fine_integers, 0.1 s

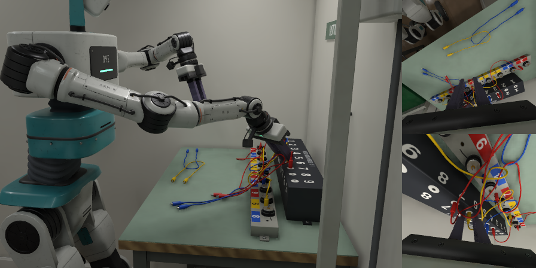R 689 161 900, 50 50 -71, -70 71 0, 22. L 397 287 1029, 32 -12 -94, 35 94 0, 26. Base. Camera 551 -1053 1251, -12 97 -22, 99 12 1
68911,16082,89992,-9102,22116,3755,2224,39709,28744,102932,4972,27543,-825,2607,0,0,0

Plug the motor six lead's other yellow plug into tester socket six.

68887,16017,90036,-9111,22148,3761,2203,39688,28721,102917,4974,27543,-823,2606,6,-9,-4
